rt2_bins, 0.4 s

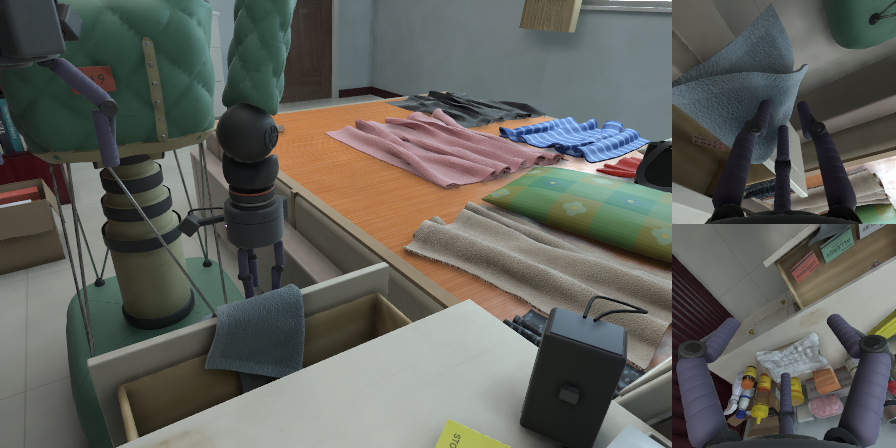R 621 -130 793, 0 0 -100, 0 100 0, 102. L 482 102 520, 0 0 -100, -100 0 0, 36. Camera 1040 -96 929, -76 46 -46, 51 86 1

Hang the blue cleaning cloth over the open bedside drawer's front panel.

0 128 128 128 128 128 128 0 121 128 134 128 128 128 141
